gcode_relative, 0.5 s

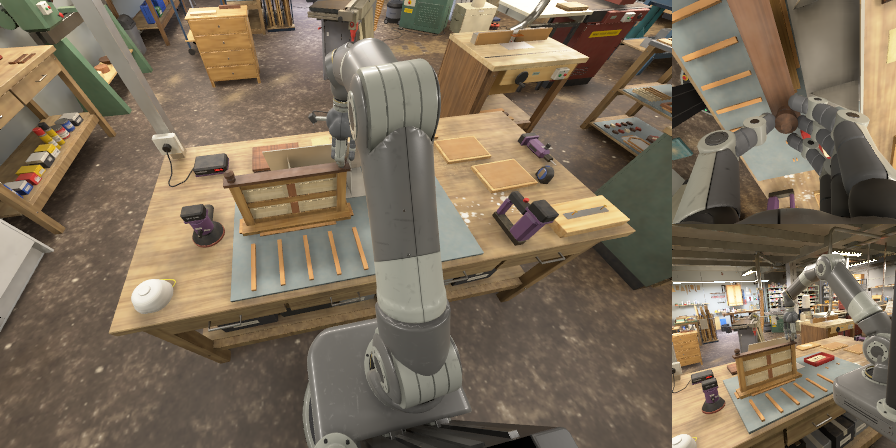R 686 -8 300, 0 0 -100, 94 -33 0, 27, tips 0 -23 175, 30 14 176, 0 27 178, -30 16 176. Base. Head -11 53. Camera 12 143 847, 59 -11 -80, -19 -98 0

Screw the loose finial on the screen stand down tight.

G91 G1 X1.5 Y0.4 Z-1.0 A0.1 B0.1 C-57.1 S11.8
M100 (thumb) 0.0 -3.3 1.4
M100 (index) 0.0 1.9 0.7
M100 (middle) 0.0 1.0 0.7
M100 (ring) 0.0 1.1 0.5
